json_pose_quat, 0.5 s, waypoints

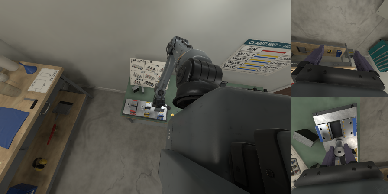R 107 -296 120, 0 0 -100, -1 100 0, 31. L 337 423 304, 36 22 -91, -14 97 18, 94. Base. Head -80 69. Camera 170 -55 997, 6 -36 -93, -98 -17 0
{"right": {"position": [0.107, -0.296, 0.120], "rotation": [0.001, 0.007, -1.000, -0.001], "gripper": 0.031}, "left": {"position": [0.337, 0.423, 0.304], "rotation": [0.189, -0.050, 0.975, 0.102], "gripper": 0.094}, "base": [0.000, 0.000, 0.000], "head": [-1.397, 1.200]}

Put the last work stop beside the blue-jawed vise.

{"right": {"position": [0.106, -0.296, 0.096], "rotation": [0.000, 0.007, -1.000, -0.001], "gripper": 0.000}}
